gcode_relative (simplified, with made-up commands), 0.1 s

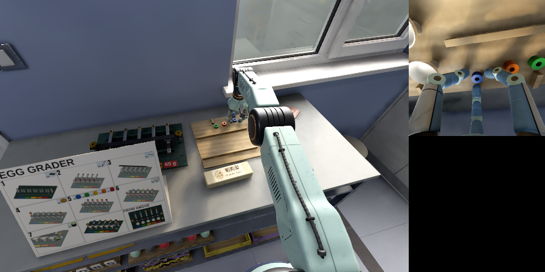R 710 -149 24, 7 -2 -100, 62 79 3, 32, tips 0 -24 147, 21 12 146, -21 11 146. Base. Head -15 48. Camera 45 190 704, 65 -17 -74, -26 -97 0

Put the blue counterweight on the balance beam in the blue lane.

G91 G1 X0.0 Y0.0 Z0.0 A0.0 B0.0 C0.0 S30.9
M100 (thumb) 0.0 2.6 0.0
M100 (index) -1.0 -0.3 -0.2
M100 (middle) 2.6 -1.4 0.2
